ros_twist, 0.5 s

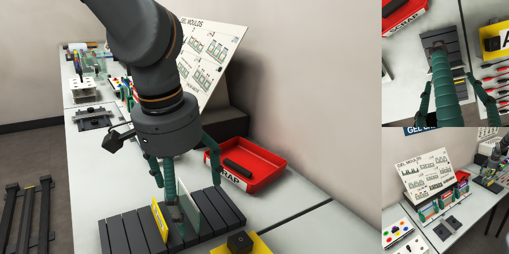R 561 -352 69, 20 0 -98, 46 -88 10, 115. Base. Camera 410 -656 399, 40 79 -47, 90 -44 2

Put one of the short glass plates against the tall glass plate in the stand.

twist: {linear: {x: 0.001, y: 0.010, z: 0.074}, angular: {x: 0.00, y: 0.00, z: 0.00}}
gripper: {position: 0.110}
cmd_vel: {linear: {x: 0.000, y: 0.000}, angular: {z: 0.000}}
